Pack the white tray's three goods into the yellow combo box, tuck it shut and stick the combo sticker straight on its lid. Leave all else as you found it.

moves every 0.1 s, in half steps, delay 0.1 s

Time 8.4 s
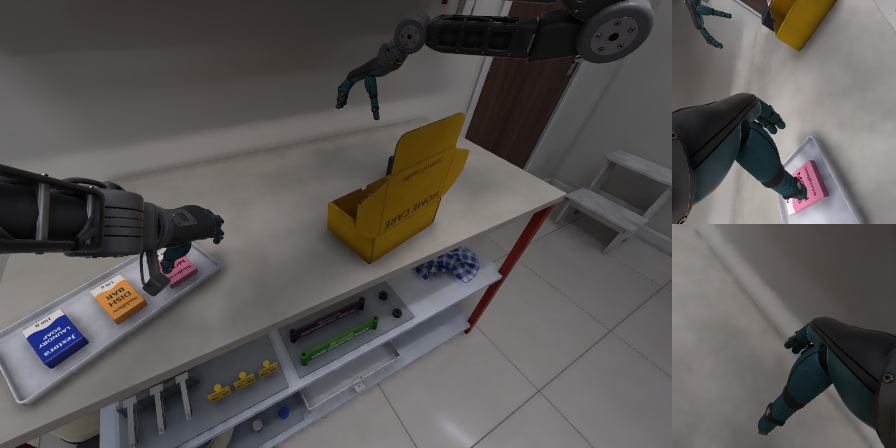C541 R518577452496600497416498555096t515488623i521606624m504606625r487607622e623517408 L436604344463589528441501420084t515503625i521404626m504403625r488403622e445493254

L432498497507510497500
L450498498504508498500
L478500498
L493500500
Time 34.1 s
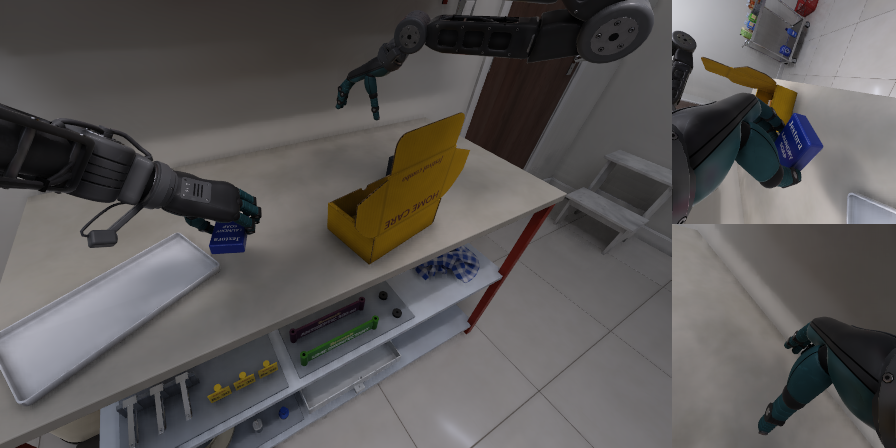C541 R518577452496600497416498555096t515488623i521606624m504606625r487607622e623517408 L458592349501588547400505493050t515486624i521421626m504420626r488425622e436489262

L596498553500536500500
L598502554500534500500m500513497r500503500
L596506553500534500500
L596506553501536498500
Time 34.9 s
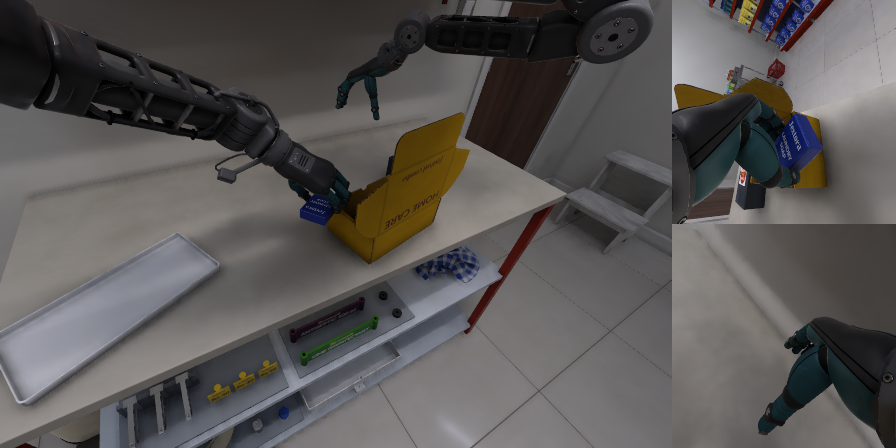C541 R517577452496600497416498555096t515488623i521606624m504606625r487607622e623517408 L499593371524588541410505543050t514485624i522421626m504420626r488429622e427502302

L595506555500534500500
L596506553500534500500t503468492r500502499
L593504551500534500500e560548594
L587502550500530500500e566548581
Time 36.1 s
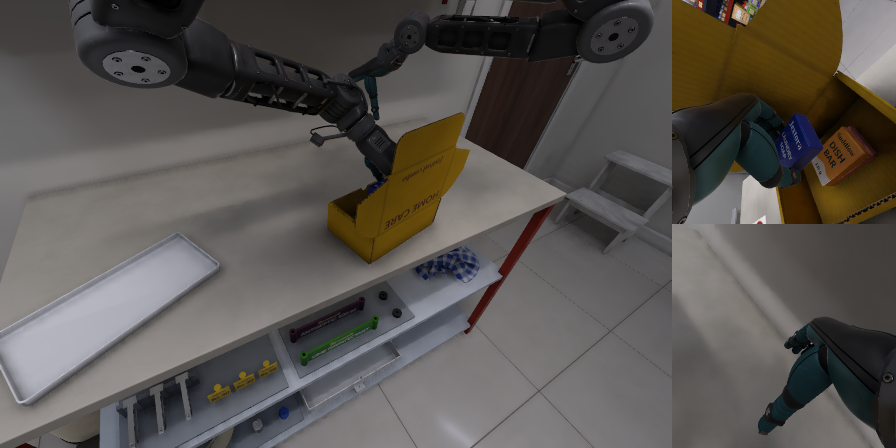C541 R518577452496600497416498555096t515488623i521606624m504606625r487607622e623517408 L535595390539588526436505577050t515485624i522421626m504420626r488430621e446516342

L496532500
L498550499
L500562500e529538487
L500560500t503467491r500499501e534544478
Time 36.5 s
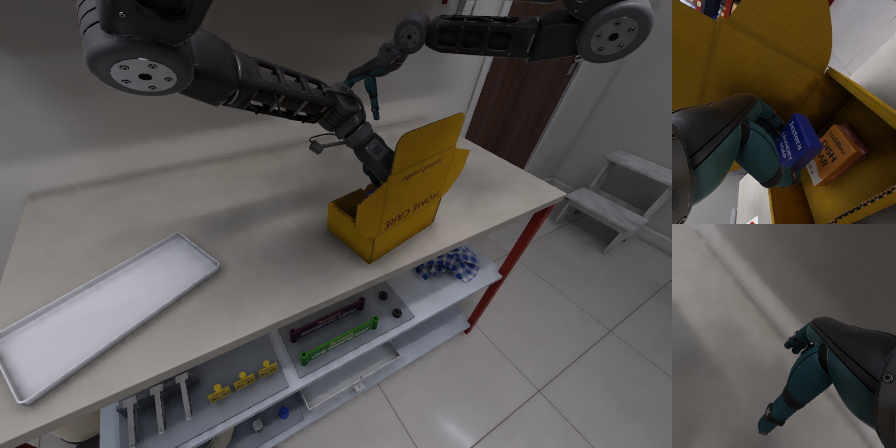C541 R518577452496600497416498555096t515488623i521606624m504606625r487607622e623517408 L535601390539588526436505577050t515485624i522421626m504420626r488430621e448519342

L500550500
L498536499
L500526500
L500512500t503467492r500498500
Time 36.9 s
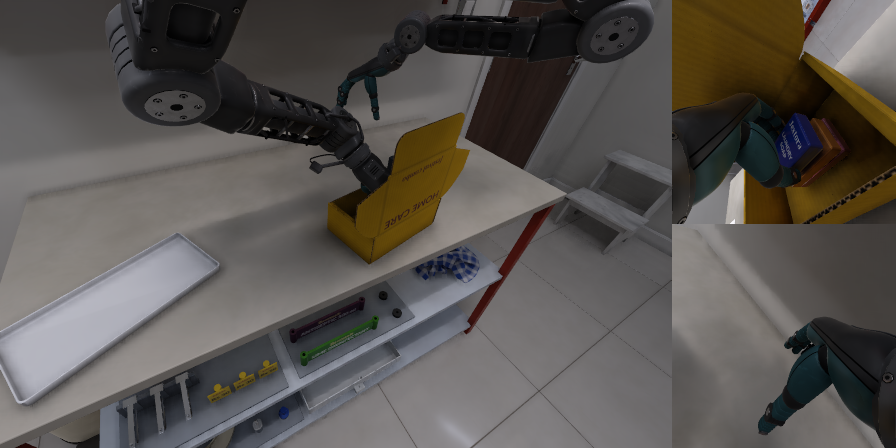C541 R518577452496600497416498555096t515488623i521606624m504606625r487607622e623516408 L535612390539588526436505577050t515485624i522421626m504420626r487429621e454526339

hold
Lr500499500
Lr500501500
L500502500t502475495i499515498m500510498
L500500500t501491499i500505499m500503499
L500496500t500501500i500499500m500499500r500499500
L500484500t500503500i500497500m500497500r500496500
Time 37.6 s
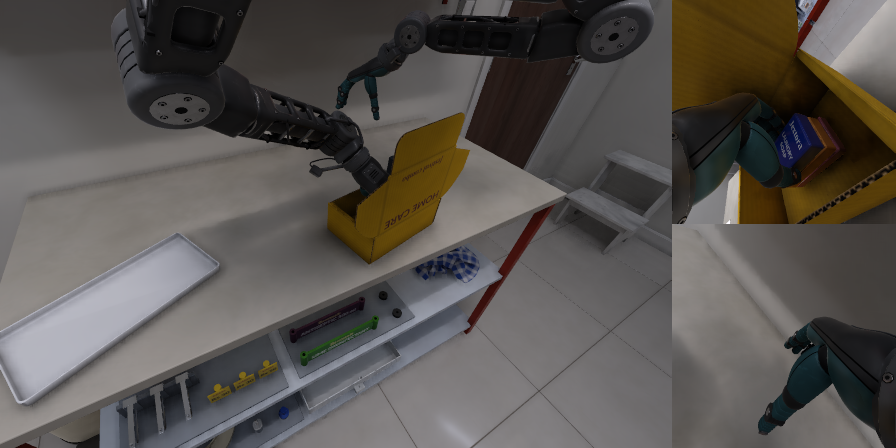C541 R518577452496600497416498555096t515488623i521606624m504606625r487607622e623516408 L535613390539588527436505577050t515486624i522420626m504420626r487429621e454527339

L500466500t500504500i500495500m500495500r500494500
L499448502t500510500i500490500m500491500r500485500
L497440501t500507500i499494500m500496500
L500446500t500503500i499499500r500491500
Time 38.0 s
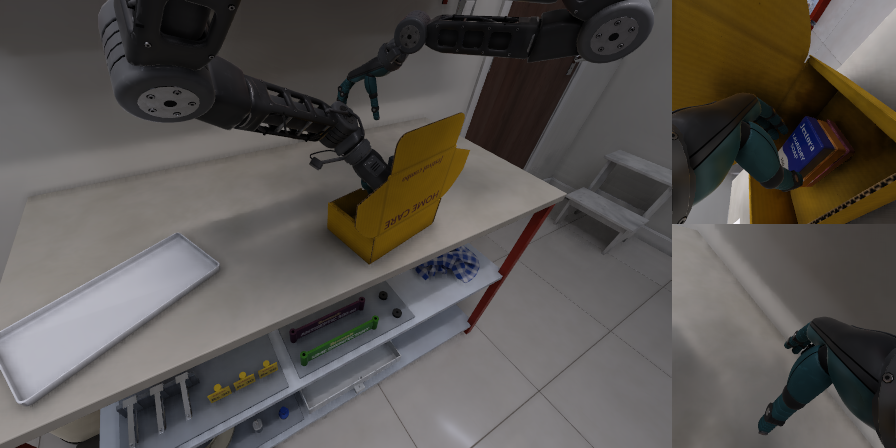C541 R518577452496600497416498555096t515488623i521606624m504606625r487607622e623516408 L535607390538588527436505577063t516492625i522414626m504413626r487421621e451524339

L501460498
L500480500
L500494500t500499500
hold
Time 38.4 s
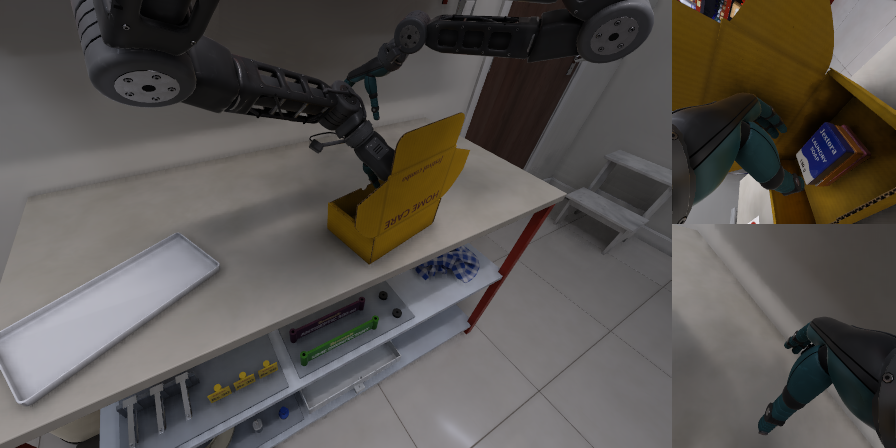C541 R518577452496600497416498555096t515488623i521606624m504606625r487607622e623516408 L535599390538588527436505577068t515495624i521412626m504412626r487412621e448520339

hold
hold
R494518494497500501500t500505501i500495501m500494500r500494500 L481494496498494499500t500494500i500504500m500506500r500506500
R488536488492498502500t500512501i500488501m500488500r500488500 L461488488497486498500t500489500i500511500m500511500r500511500
R483552483489498503500t500512501i500486501m500488500r500488500 L434482477493474496500m500506500r500505500
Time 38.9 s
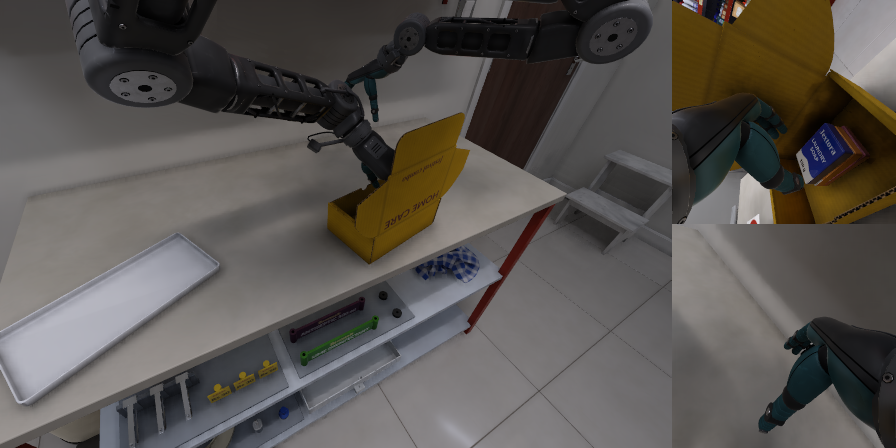C541 R517579451495600495416499554096t515491624i521602625m504603625r488603622e623517408 L532598390538588527434506575061t515491625i521415626m504416626r487416621e447520338

R481558481489496503500t500512500i500489500m500488500r500488500 L424478471491468495500t500490499i500504499m500503499r500504500
R480562479488496504500t500512500i500489500m500488500r500488500 L421476464490464494500t500498500i500502500m500503500r500503500
R480562479485496505500t500512500i500489500m500488500r500488500 L424476459489462491500t500492499i500507499m500504499r500503500
R481562477484496504500t500512500i500489500m500488500r500489500 L432480454490462489500t501482496i500514498m500508499
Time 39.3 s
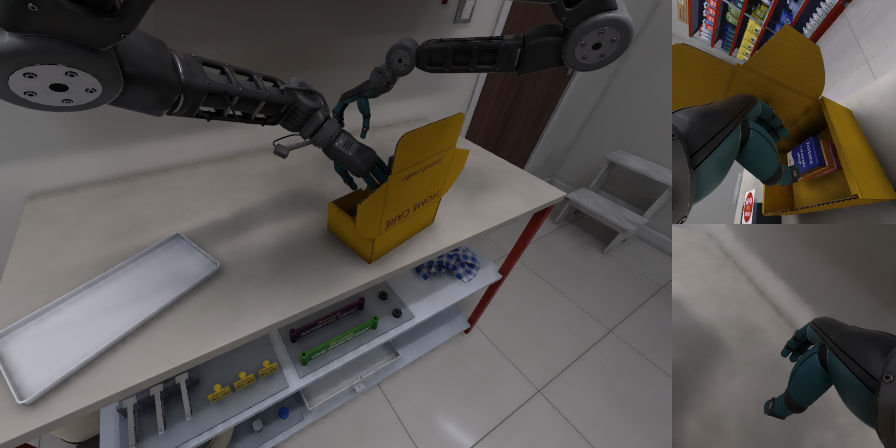C541 R513591447493599487415501552063t515508624i521585626m504586625r488586622e620521411 L517593383535589530419512557044t516482624i521423625m504422625r487422621e437516323

R480560472484494504500t500509500i500496500m500498500r500495500 L439482450490462489500t500502500i500499500m499500500
R481558470483492506500t500501500i500497500m500496500r500496500 L445484448490462489500
R482554468481492505500t500503499i500496499 L450486447491464488500m500497501
R485544467478492505500t501516497i500488498m500492499 L454486444492464486500
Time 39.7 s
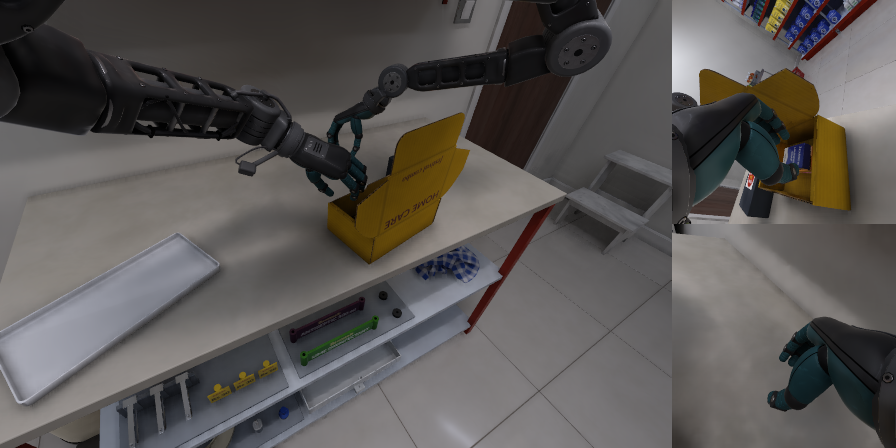C541 R509603440491596474412505548047t515516624i521578626m504579625r488578622e617525416 L505589373533588533408522532041t515480624i521425625m504424625r487423621e432511300

R484534465478490505500t500505500i500497500m500498500 L456486441492462486500
R488524465480490507500t500496501i500504501m500501500 L460488439491462488500
R489514463480490507500 L462490440494464487500
R491504464480490507500i500503500 L464490439494464487500
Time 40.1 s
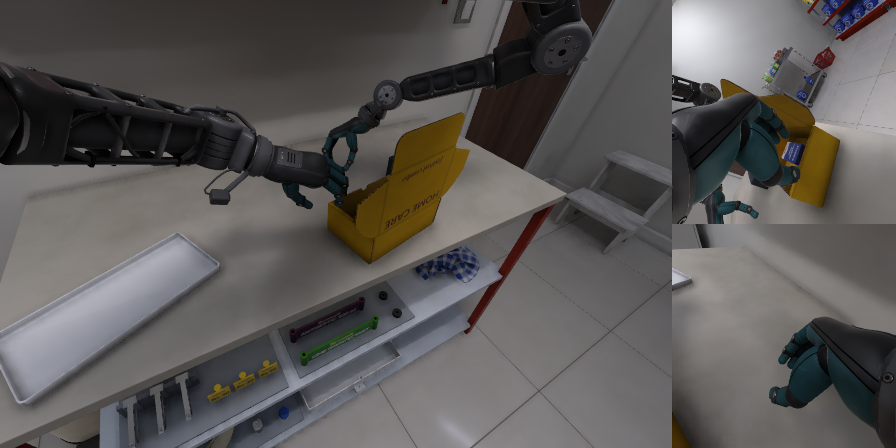C541 R506610433490592461409508542037t515523624i521573625m504575625r488577622e614527426 L497587362532587536405531509044t515482624i521424625m504424625r487423621e435505278

R491494464479488504500 L465490437494462487500
R493484461479488504500 L465490437494462487500
R491478460478488505500 L464492436495464485500
R489470456478488505500 L465490437495464485500
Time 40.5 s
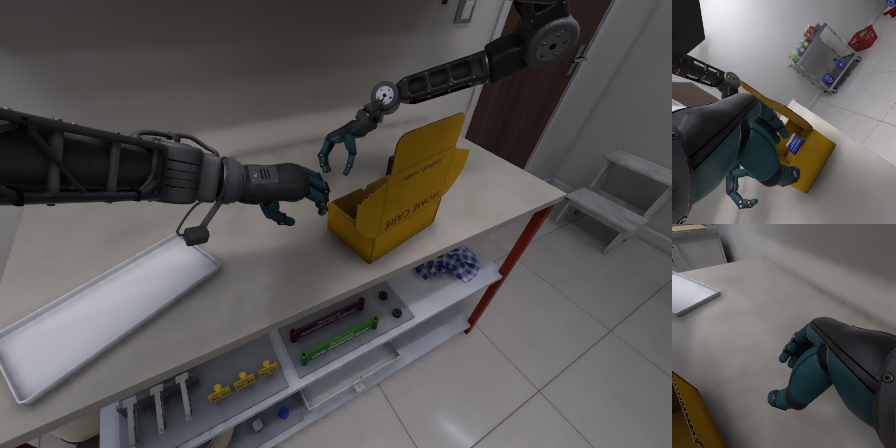C541 R505608424491584446406510532044t515518624i521576625m504577625r488577622e613526436 L488584348530586542411541479044t515482624i521424625m504424625r487423621e442498260

R485464456481488505500 L464490436495462485500
R479462453479490504500 L462490435494462487500
R473466451480492502500 L459490436494462487500
R463472452481494500500 L455488438497462486500
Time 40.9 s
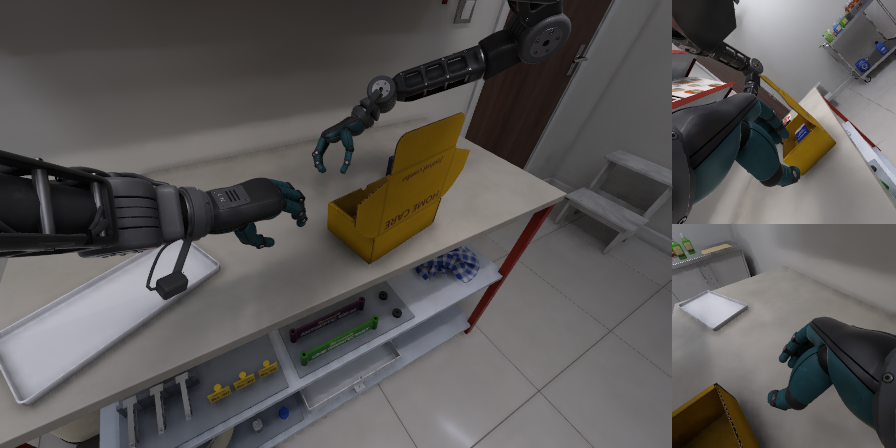C541 R502600414493574434403512523044t515518624i521576625m504577625r488577622e611525442 L481582335527585546424548455044t515482624i521424625m504424625r487423621e450488247

R459480452484496500500 L450488440497462486500
R458490461487498499500 L446486442497464486500
R466498471492498498500 L446486449496468488500
R480500486 L455488462496474491500
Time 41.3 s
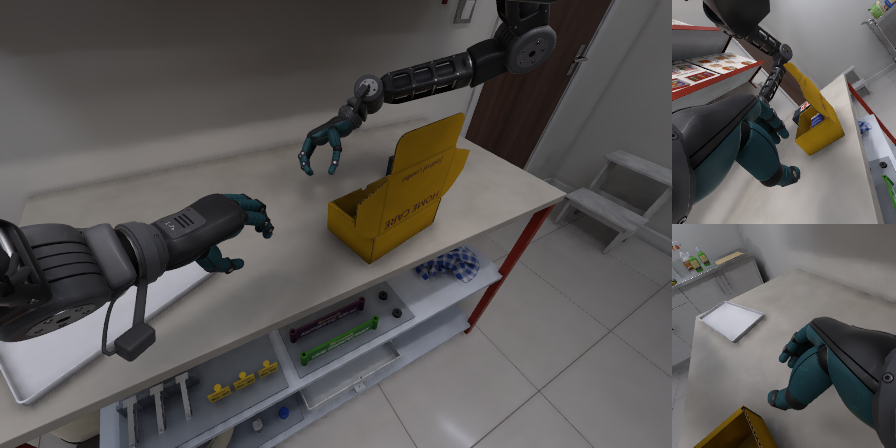C541 R495597406495568427403514520044t515518624i521576625m504577625r488577622e605530440 L472580324523584550441552438044t515482624i521424625m504424625r487423621e456478240

R493500496498500499500 L467492473498482492500
R500500500 L484496488
hold
hold
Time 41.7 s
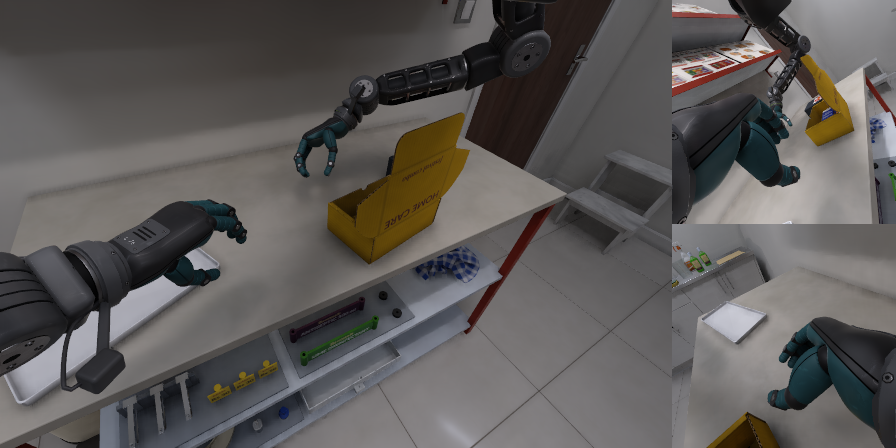C541 R492597403496566425403516519044t515518624i521576625m504577625r488577622e603532440 L464578318521583551453555430044t515482624i521424625m504424625r487423621e459474238

hold
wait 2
R502496501 L500496500
R502482501e501484494 L500482500e500482500
R500464500e501466494 L498466499e500464500
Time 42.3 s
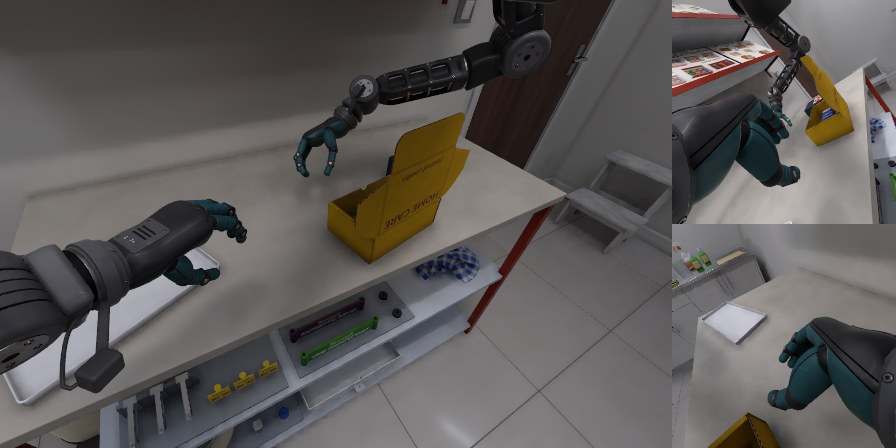C541 R492596404496566425403515519044t515518624i521576625m504577625r488577622e603532439 L464577318521583551453554430044t515482624i521424625m504424625r487423621e459474238

R498452499e500454496 L498452499e500452500
R500450500e500454500 L499450502e501450498
R500454500e500456500 L501454503e501454498
R500468500e498460499 L500468500e496464502
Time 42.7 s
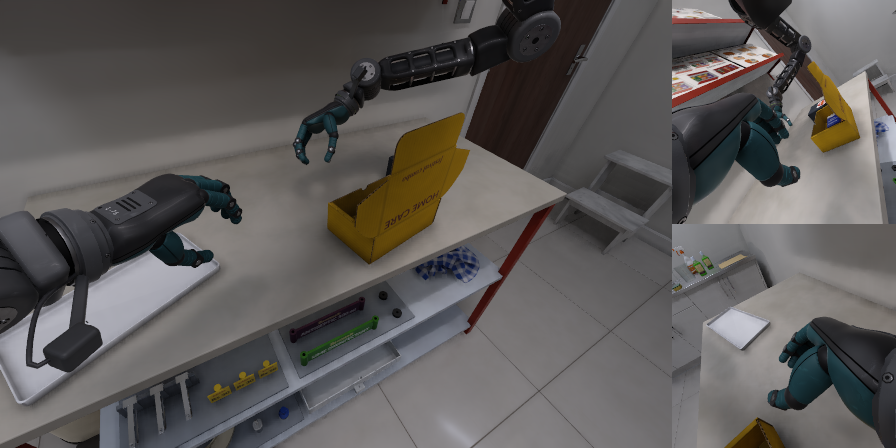C541 R492586403496566425403515519044t515518624i521576625m504577625r488577622e603524439 L464567318521583551453554430044t515482624i521424625m504424625r487423621e459466238

R500484500 L500484500
R500496500 L500496500
hold
hold
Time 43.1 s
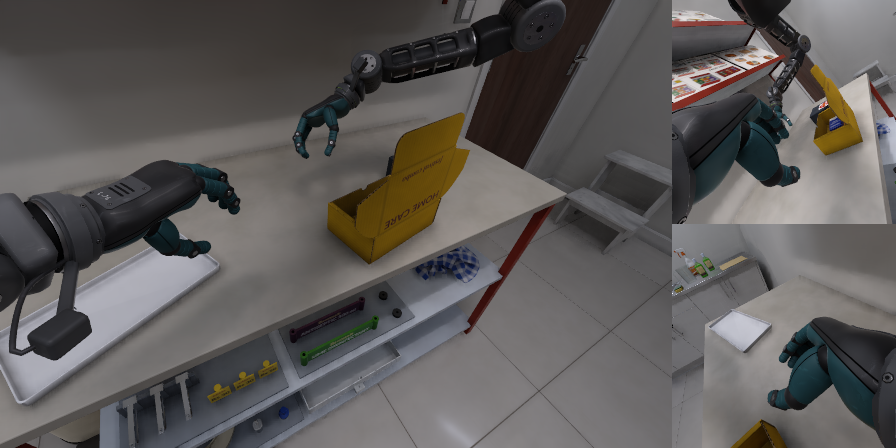C541 R492583403496566425403515519044t515518624i521576625m504577625r488577622e603519438 L464565318521583551453554430044t515482624i521424625m504424625r487423621e458461238

hold
B500499500
B497494497
B491486491
B484475483
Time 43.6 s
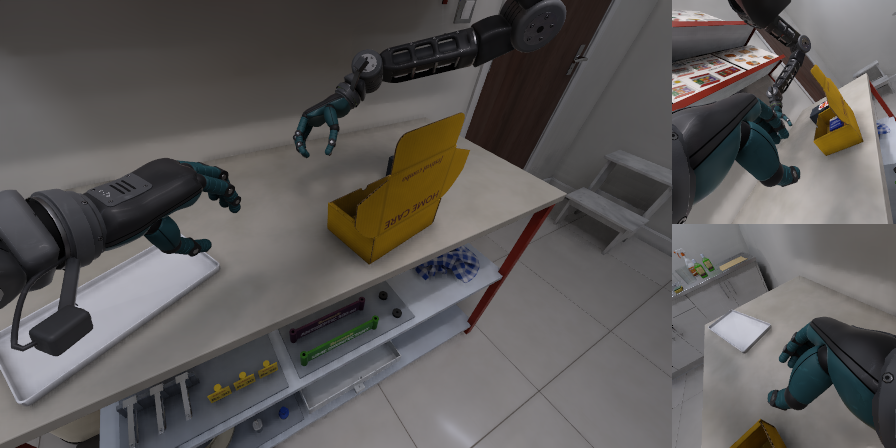C541 R493583404496566425403515519044t515518624i521576625m504577625r488577622e603519439 L465564319521583551453554431044t515482624i521424625m504424625r487423621e459461239

B478465477
B474456471
B471449467
B469443464
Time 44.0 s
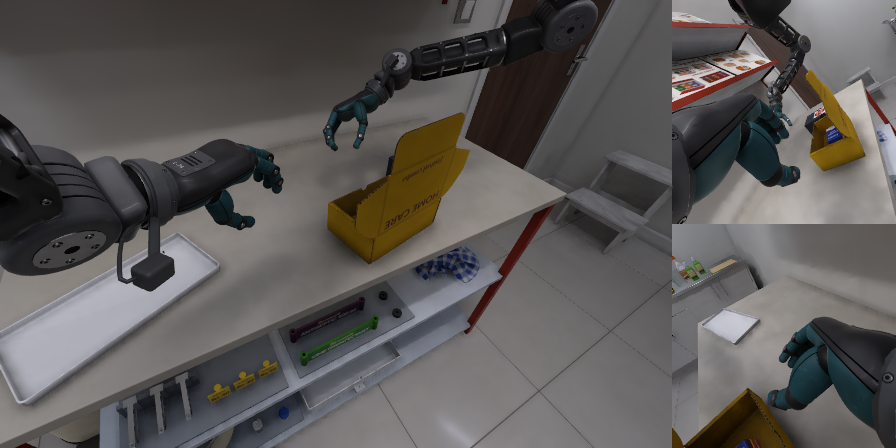C541 R512583416491566426405516526044t515518624i521576625m504577625r488577622e622519442 L478564333525583549448554434044t515482624i521424625m504424625r487423621e465461251

B469440462
B470438462
B472439462
B476442465
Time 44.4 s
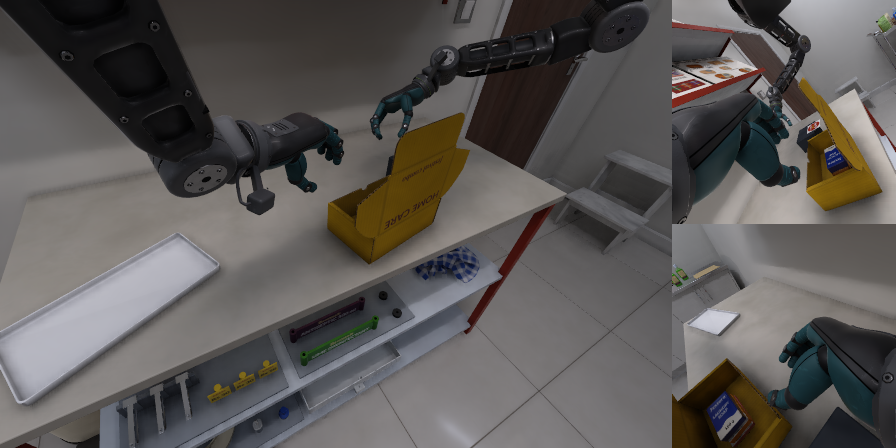C541 R542583434483566427408515536044t515518624i521576625m504577625r488577622e653519448 L499564355530583547441554440044t515482624i521424625m504424625r487423621e477461275

B481448468
B485456474
B488466479
B492477486
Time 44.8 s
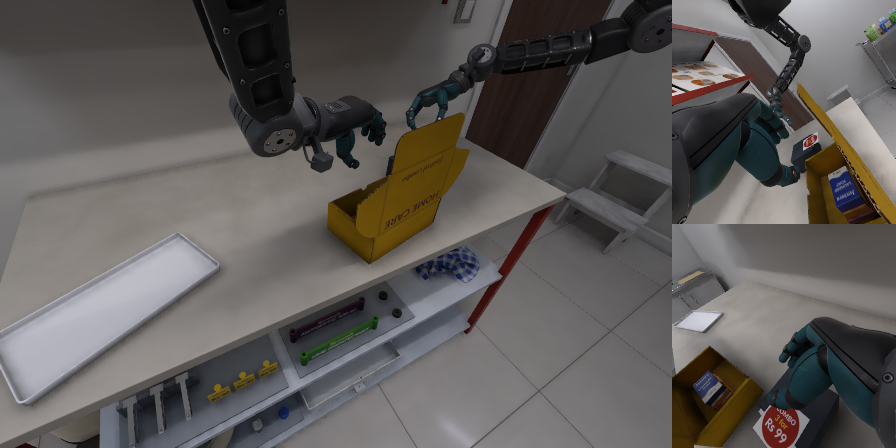C541 R567583448476566429412515544044t515518624i521576625m504577625r488577622e680519452 L517564373534583544436554445044t515482624i521424625m504424625r487423621e489461296

B497488493
hold
hold
hold
